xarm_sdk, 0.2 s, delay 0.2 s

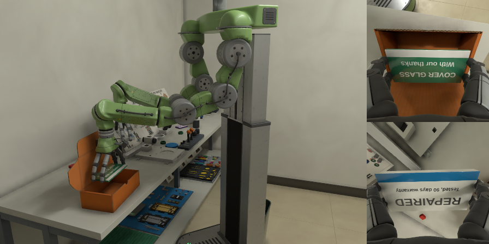R 447 -281 143, 0 0 -100, 0 100 0, 126, tips 18 -91 135, 18 91 135, -18 91 135, -18 -92 135. L 578 69 111, 0 0 -100, 64 77 0, 126, tips 19 83 141, 18 -85 140, -18 -84 140, -18 84 141. Base. Camera 723 1190 596, -38 -89 -25, -92 39 -2
right.set_servo_cartesian([447.4, -281.1, 142.6, -179.8, 0.1, -180.0])
right.set_gripper_position(850)
right.move_thumb(18.3, -91.1, 134.8)
right.move_index(18.4, 91.2, 135.1)
right.move_middle(-18.4, 91.2, 135.0)
right.move_ring(-18.4, -92.4, 134.8)
left.set_servo_cartesian([578.3, 68.7, 110.9, -180.0, 0.1, 140.3])
left.set_gripper_position(850)
left.move_thumb(18.6, 83.3, 140.8)
left.move_index(18.4, -84.5, 140.0)
left.move_middle(-18.4, -84.2, 140.4)
left.move_ring(-18.4, 83.6, 140.6)
base.move(0.0, 0.0, 0.0)

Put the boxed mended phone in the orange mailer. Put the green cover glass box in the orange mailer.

right.set_servo_cartesian([447.5, -281.1, 143.1, -179.7, 0.1, -180.0])
right.move_thumb(18.3, -83.1, 138.8)
right.move_index(18.4, 72.4, 144.0)
right.move_middle(-18.4, 73.8, 143.7)
right.move_ring(-18.4, -70.4, 144.8)
left.set_servo_cartesian([579.4, 67.9, 87.6, -180.2, 0.1, 140.2])
left.move_thumb(18.6, 70.7, 146.1)
left.move_index(18.4, -67.1, 147.1)
left.move_middle(-18.4, -65.8, 147.6)
left.move_ring(-18.4, 63.6, 147.9)
